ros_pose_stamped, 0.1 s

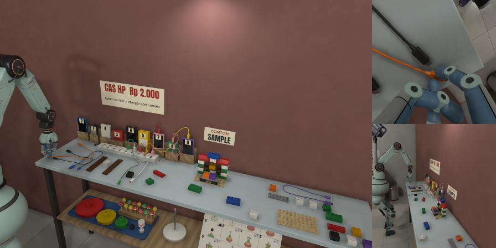R 403 12 19, -1 7 -100, -25 97 7, 18, tips 0 27 99, 12 4 148, -10 5 146. Base. Camera -825 -953 829, 91 13 -39, 15 -99 4
pose: {position: {x: 0.4032, y: 0.0120, z: 0.0192}, orientation: {x: -0.124, y: 0.992, z: 0.035, w: 0.000}}
gripper: {position: 0.0177}
thumb: {thumb_x: 0.0000, thumb_y: 0.0273, thumb_z: 0.0987}
index: {index_x: 0.0117, index_y: 0.0042, index_z: 0.1477}
middle: {middle_x: -0.0097, middle_y: 0.0047, middle_z: 0.1462}
base: {forward: 0.0000, left: 0.0000, turn_left: 0.000}

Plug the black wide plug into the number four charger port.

pose: {position: {x: 0.4023, y: 0.0119, z: 0.0169}, orientation: {x: -0.123, y: 0.992, z: 0.034, w: -0.002}}
gripper: {position: 0.0027}
thumb: {thumb_x: 0.0000, thumb_y: 0.0273, thumb_z: 0.0997}
index: {index_x: 0.0077, index_y: 0.0022, index_z: 0.1467}
middle: {middle_x: -0.0065, middle_y: 0.0049, middle_z: 0.1453}
base: {forward: 0.0000, left: -0.0002, turn_left: 0.000}
